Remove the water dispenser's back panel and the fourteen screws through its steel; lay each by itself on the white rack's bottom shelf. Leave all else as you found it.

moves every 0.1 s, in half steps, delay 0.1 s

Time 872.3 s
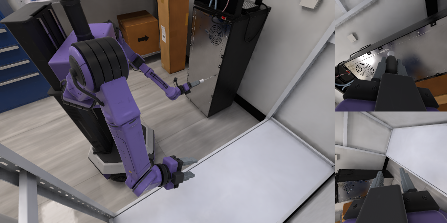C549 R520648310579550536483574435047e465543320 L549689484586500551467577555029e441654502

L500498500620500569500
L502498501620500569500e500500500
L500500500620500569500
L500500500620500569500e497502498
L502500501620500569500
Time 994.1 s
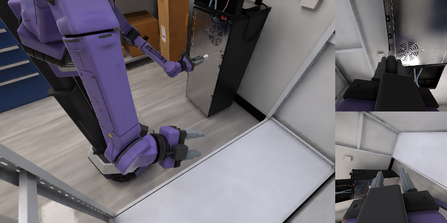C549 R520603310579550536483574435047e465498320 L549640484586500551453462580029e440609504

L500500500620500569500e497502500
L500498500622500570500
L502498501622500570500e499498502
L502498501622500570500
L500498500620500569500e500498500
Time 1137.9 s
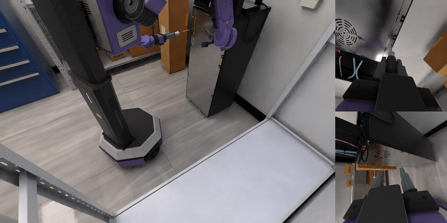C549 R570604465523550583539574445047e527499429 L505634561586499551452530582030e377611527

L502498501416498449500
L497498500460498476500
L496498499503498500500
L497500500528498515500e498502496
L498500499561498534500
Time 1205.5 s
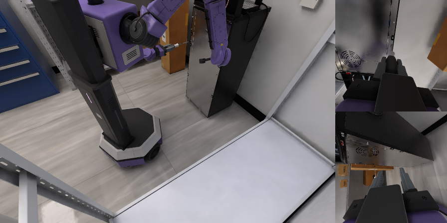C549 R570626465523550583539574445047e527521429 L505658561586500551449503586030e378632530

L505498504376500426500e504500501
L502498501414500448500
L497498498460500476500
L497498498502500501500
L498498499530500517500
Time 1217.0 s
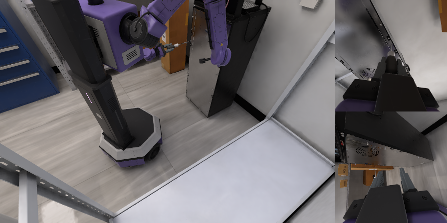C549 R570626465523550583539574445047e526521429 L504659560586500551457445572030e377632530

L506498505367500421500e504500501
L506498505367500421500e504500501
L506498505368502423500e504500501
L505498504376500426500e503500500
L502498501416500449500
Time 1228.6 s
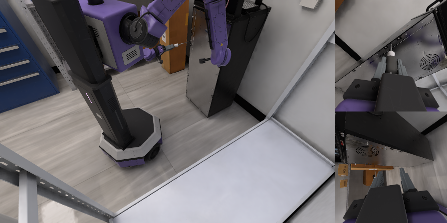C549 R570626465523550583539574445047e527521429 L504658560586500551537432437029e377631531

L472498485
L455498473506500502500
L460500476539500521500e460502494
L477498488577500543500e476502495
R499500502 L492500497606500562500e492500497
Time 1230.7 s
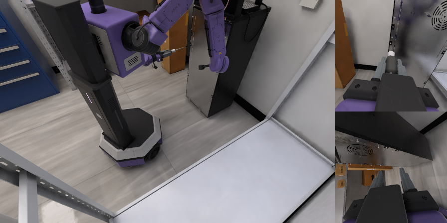C549 R570637465523550583539574445047e528531429 L498669557586500551551505414029e372641530

R498556499e497556500 L500556500e500556500
R500556500e500556500 L500558500e500558500
R500552500e494552501 L500552500e500558500
R500540500e489544502 L500540500e496552502
hold
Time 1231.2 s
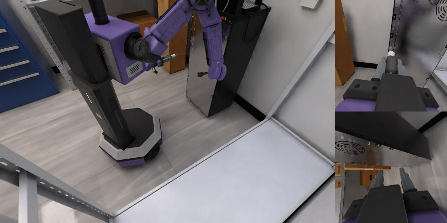C549 R570647465523550583539574445047e528542429 L498679557586500551551505414029e372652530

hold
hold
hold
hold
L501500498
L505504496e511492513
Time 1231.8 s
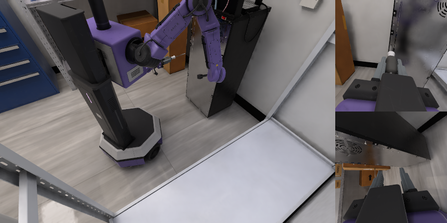C549 R570651465523550583539574445047e526546430 L498683557586500551551505414029e371656531

L511510495498500499500e522480531
L513516499e533468546
L509518509e535460550
L502516514502500501500e528464543
Le519474528
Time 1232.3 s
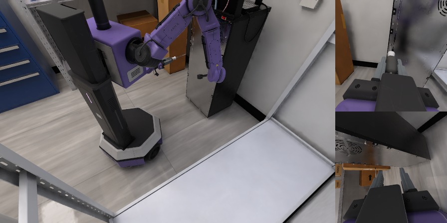C549 R570651465523550583539574445047e526546429 L500685556586499551551504414029e376652536

hold
hold
hold
hold
L511500508
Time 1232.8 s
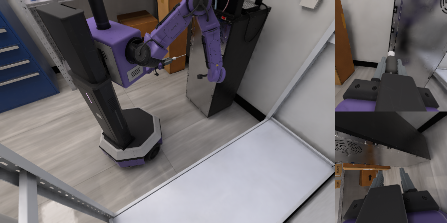C549 R570651465523550583539574445047e527546429 L500686558586500551551505414029e378649540

L524500515
L528500515
L523500512
L516500509
L510500507
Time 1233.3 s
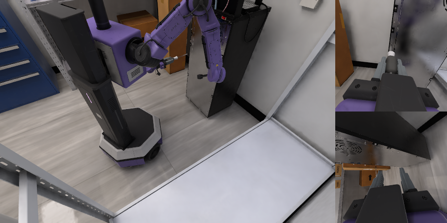C549 R570651465523550583539574445047e527546429 L504686560586500551551505414029e382649540

L508500506
hold
hold
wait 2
L503498502
L506498502494500495500
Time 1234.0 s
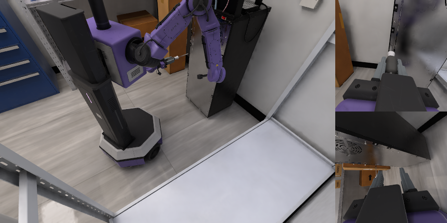C549 R570651465523550583539574445047e527546429 L505687561586500551551505414029e383649540

L508498503462500478500
L506500502430500460500e504506495
L506500505432500461500
hold
hold
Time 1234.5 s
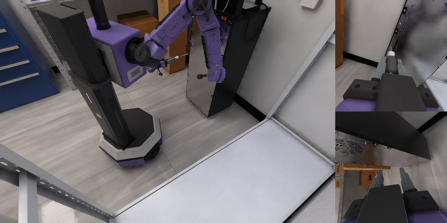C549 R570651465523550583539574445047e527546429 L506687561586500551549476416029e384649539

hold
L505498504
hold
hold
L506498505460500476500
L506498505419500454500e504502495
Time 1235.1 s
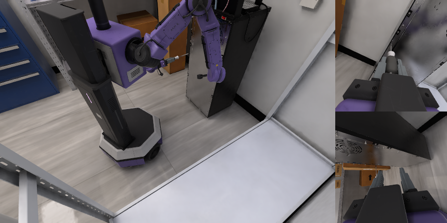C549 R570651465523550583539574445047e526546430 L506687561586500551548466419029e384649539

L508498506389500435500e502504494
L508498506377500428500e502506494
L506500505372500425500e502504494
L506498505370500424500e501504496
L506498505370500424500e501502496
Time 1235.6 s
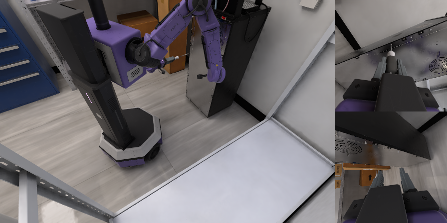C549 R570651465523550583539574445047e526546429 L506687561586500551523411461029e383650538

L506498505370500424500e501502496
L506498505370500424500e502502497
L506500505370500424500e502502497
L506498505370500424500e502502497
L506498505370500424500e501502496
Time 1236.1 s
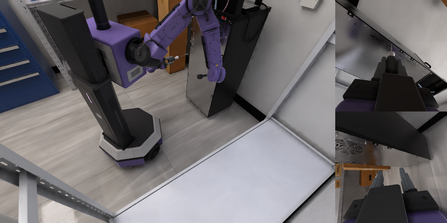C549 R570651465523550583539574445047e526546429 L506687561586500551473415545029e383651537

L506498505370500424500e501502496
L506498505370500424500e502502497
L506498505370500424500e502502497
L506498505370500424500e502502497
L506498505370500424500e502502497
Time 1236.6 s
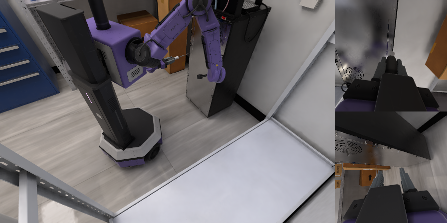C549 R570651465523550583539574445047e526546429 L506687561586500551449500586029e382652537

L504498505377500428500e502502497
L500498503
L497498500464500479500
L496500499503500502500
L497500500530500517500
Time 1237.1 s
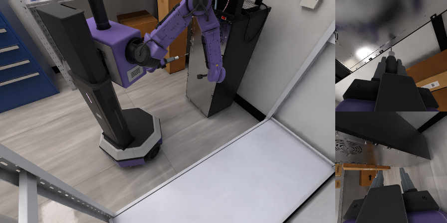C549 R570651465523550583539574445047e527546429 L505686561586500551464571561029e382652536

L497500500560500536500e499500502
L500498500589500551500
L500500500608500563500e500500500
L500500500616500569500
L500500500617500570500
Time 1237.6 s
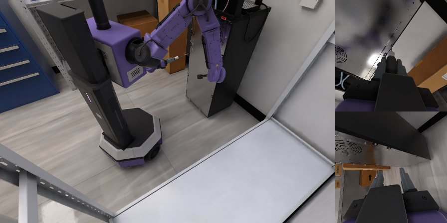C549 R570651465523550583539574445047e527546429 L505687561586500551451530582029e382652537

L502500501619500571500e502498504
L500500500620500569500
L500500500620500569500e502500501
L500500503620500569500
L500500500619500571500e502498501
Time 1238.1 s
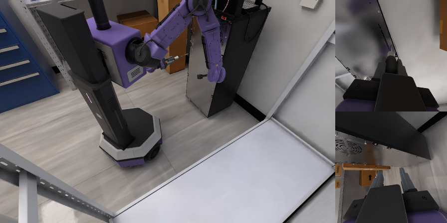C549 R570651465523550583539574445047e526546429 L505687561586500551459440569029e382651538

L500498500621500572500
L500500500621500572500e502498501
L499500502622500570500
L499500502620500569500e503498502
L500500500620500569500
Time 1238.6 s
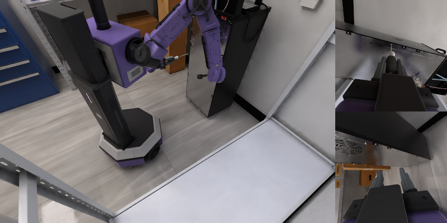C549 R570651465523550583539574445047e527546429 L505686561586500551501400497029e382650538

L500500500620498569500e503498502
L500500500622498570500
L500500500622498570500e503498502
L500498500621500572500
L500498500619500571500e500496503
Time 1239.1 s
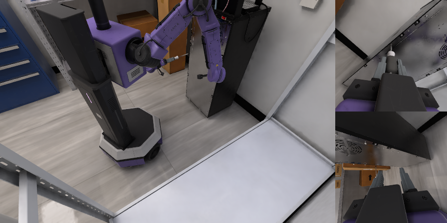C549 R570651465523550583539574445047e527546429 L505687561586499551542445428029e383649539

L500498500619500571500
L500500500620500569500e502498501
L500500500622500570500
L502500501616500569500
L503500502595500556500e506498502
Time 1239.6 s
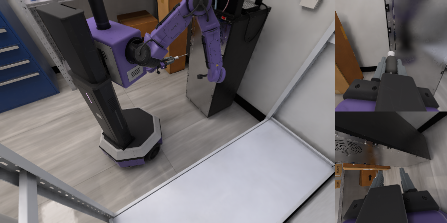C549 R570651465523550583539574445047e527546429 L505686561586500551547536420029e383648540

L506500505570500540500
L506500505540500524500
hold
hold
hold
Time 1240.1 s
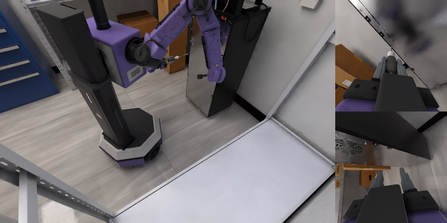C549 R570651465523550583539574445047e527546429 L505686561586500551531579447029e384648540

hold
L503500502500500500500
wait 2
L505500504459498478500
L506500505419498454500e504504495
L506500505386500435500e502506494
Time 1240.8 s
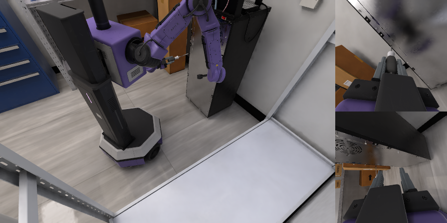C549 R570651465523550583539574445047e527546429 L505687561586500551532578446029e384648540

L506500505375500427500e500506493
L506500505369500425500e502506494
L506498505367500424500e502506494
L506500505366500423500e502506494
L506500505366500423500e502504494
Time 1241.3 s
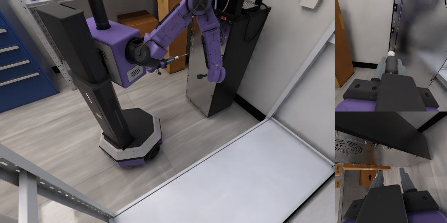C549 R570651465523550583539574445047e527546429 L505687561586500551551496414029e383649539

L506498505366500423500e502504494
L506498505367500424500e502504497
L506498505367500424500e502504497
L506500505366500423500e504504495
L506500505366500423500e504504495
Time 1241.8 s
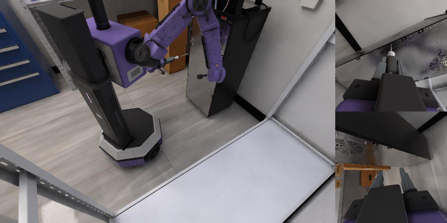C549 R570651465523550583539574445047e527546429 L505687561586500551524412458029e383650538

L506500505366500423500e504504495
L506500505367500424500e504504495
L506498505367500424500e504504495
L506498505367500424500e502502497
L508498503366500423500e504504495
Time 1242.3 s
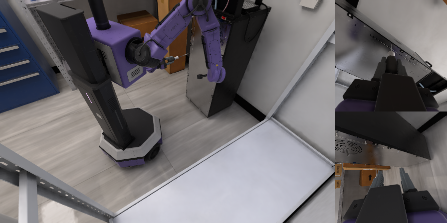C549 R570651465523550583539574445047e527546429 L505687561586500551474414543029e382651537

L506500505366500423500e505504496
L508500503366498423500e505504496
L506500505367500424500e505502496
L506498505367500424500e505502496
L506500505367500424500e502502497
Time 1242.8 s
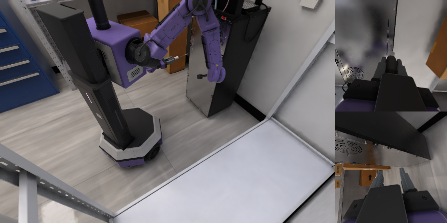C549 R570651465523550583539574445047e526546429 L505687561586500551449499586029e382652537

L505498504374500429500e502502497
L502500501413500450500
L498500499459500478500
L497500498502500501500
L498500499529500518500
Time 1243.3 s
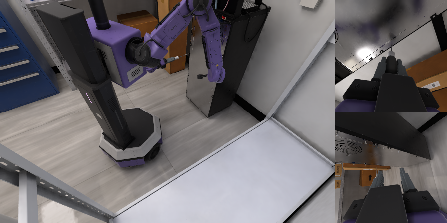C549 R570651465523550583539574445047e527546429 L505687561586500551464571561029e381652536

L498500499559500535500
L500500500586500552500e500500503
L500500500606500562500
L500500500616500569500e499500502
L502500501619500571500
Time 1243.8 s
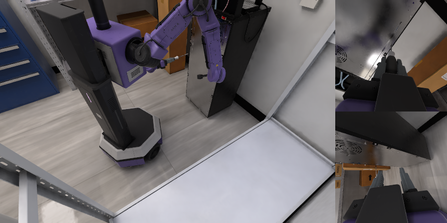C549 R570651465523550583539574445047e527546429 L505687561586500551452531582029e381652537

L502500501621500572500e502498501
L500500500621500572500
L499500502619500571500e502498501
L499500502619500571500
L499500502620500569500e502498501
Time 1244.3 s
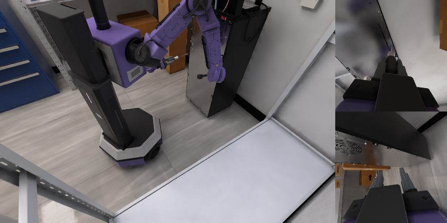C549 R570651465523550583539574445047e527546429 L505686561586500551459440569029e382651537

L500500500622500570500
L500500500622500570500e503500502
L500500500619498571500
L500500500619500571500e502498504
L500500500619500571500
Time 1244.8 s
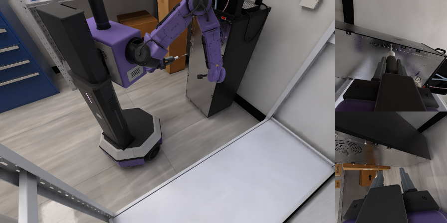C549 R570651465523550583539574445047e527546429 L505687561586500551501400497029e382650538

L502500501621500572500e502498504
L500500500621500572500
L500500500621500572500e502498501
L500500500619500571500
L500500500619500571500e502496501
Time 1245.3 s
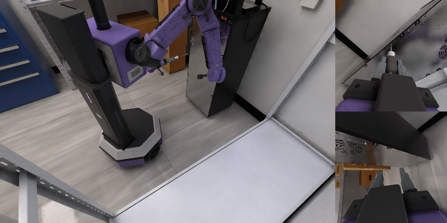C549 R570651465523550583539574445047e526546429 L505686561586500551543445428029e382650539

L500500500621500572500
L499500502621500572500e502498504
L500500503621500572500
L502502501616500569500e502498504
L503500502595500556500
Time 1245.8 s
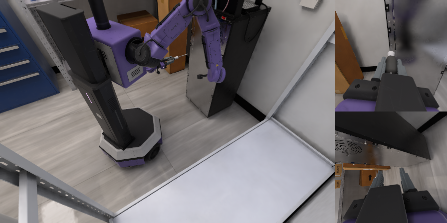C549 R570651465523550583539574445047e527546429 L505686561586500551547537420029e383649540

L506500505568500542500
L506500505540500524500
hold
hold
hold
